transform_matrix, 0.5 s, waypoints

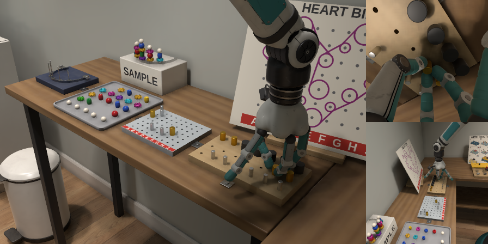R 646 -245 840, 0 0 -100, -4 -100 0, 11, tips 0 -13 147, 112 -37 130, 9 11 148, -8 11 148, -108 -35 134. Base. Camera 53 -538 1280, 64 60 -47, 68 -73 -1
matrix: 0.999 -0.041 0.000 0.646 -0.041 -0.999 0.000 -0.245 0.000 0.000 -1.000 0.840; gripper: 0.011; thumb: 0.000 -0.013 0.147; index: 0.112 -0.037 0.130; middle: 0.009 0.011 0.148; ring: -0.008 0.011 0.148; little: -0.108 -0.035 0.134
base: 0.000 0.000 0.000

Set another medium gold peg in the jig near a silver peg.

matrix: 0.999 -0.041 0.000 0.646 -0.041 -0.999 -0.001 -0.245 0.000 0.001 -1.000 0.850; gripper: 0.000; thumb: 0.000 -0.009 0.144; index: 0.107 -0.035 0.134; middle: 0.006 0.008 0.146; ring: -0.006 0.009 0.145; little: -0.107 -0.035 0.134
